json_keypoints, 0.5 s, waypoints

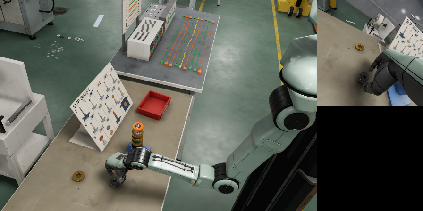R 521 -351 850, 2 0 -100, 39 -92 0, 29, tips 19 23 148, 20 89 150, 8 54 77, -14 51 69. Base. Camera 751 375 1967, -37 -65 -66, -90 43 8
{"arm": {"points": [518.6, -351.7, 970.1, 511.0, -328.5, 850.1, 530.2, -373.8, 850.2], "thumb": [19.1, 23.1, 148.5], "index": [19.9, 89.2, 149.8], "middle": [8.4, 53.7, 76.7], "ring": [-13.6, 51.4, 68.9]}, "base": [0.0, 0.0, 0.000]}

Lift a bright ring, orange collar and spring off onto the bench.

{"arm": {"points": [321.1, -329.8, 1033.3, 353.1, -293.4, 919.2, 367.8, -353.0, 920.9], "thumb": [19.1, 14.6, 148.5], "index": [19.2, 97.6, 149.8], "middle": [7.7, 52.8, 89.6], "ring": [-13.6, 48.9, 79.1]}, "base": [-0.2, 0.0, 0.000]}
